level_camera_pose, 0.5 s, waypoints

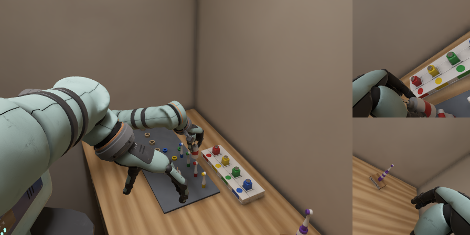R -45 381 350, 0 100 0, 99 0 -10, 81, tips 13 -10 103, 18 89 104, 3 90 105. L 58 644 798, 0 100 0, -71 0 -70, 12, tips 13 -22 104, 13 -55 105, 5 -38 52. Base. Camera 1586, -1 54 84, 100 2 0
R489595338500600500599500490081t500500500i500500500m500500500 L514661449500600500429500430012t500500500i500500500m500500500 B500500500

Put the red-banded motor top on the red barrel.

L527660463500600500480500402000t501486496i502513496
